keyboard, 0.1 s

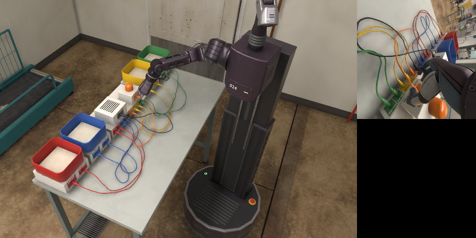R -149 1132 1329, -25 90 36, -40 24 -88, 23, tips 13 15 91, 14 64 91, 5 37 62, -8 34 54, -18 33 49. Base. Camera 1262, 3 70 71, 100 -4 0

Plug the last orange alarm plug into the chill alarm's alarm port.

> d20 r11 s8 x1
